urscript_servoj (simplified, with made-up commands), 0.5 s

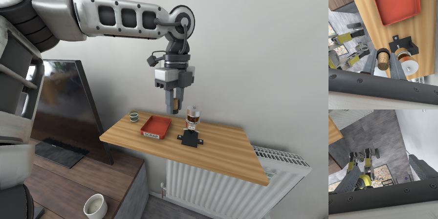R joints -4 146 18 67 142 -115 1, 341 -390 1299, 0 0 -100, 0 -100 0, 110. L joints 143 34 -123 98 -48 87 119, 409 162 1112, 0 0 -100, 93 -37 0, 28. Torso joints 369. Base. Head 28 28. Camera 120 43 1270, 78 42 -47, 47 -88 0
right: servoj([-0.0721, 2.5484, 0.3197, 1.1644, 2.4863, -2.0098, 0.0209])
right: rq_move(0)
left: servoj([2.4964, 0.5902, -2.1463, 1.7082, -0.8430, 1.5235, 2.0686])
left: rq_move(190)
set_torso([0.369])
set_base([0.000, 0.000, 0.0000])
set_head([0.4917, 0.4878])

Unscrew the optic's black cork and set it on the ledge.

left: servoj([2.3321, 0.7236, -2.1950, 1.9744, -1.0818, 1.3148, 1.9540])
left: rq_move(255)
set_base([0.000, 0.000, -0.0001])
set_head([0.4888, 0.4876])
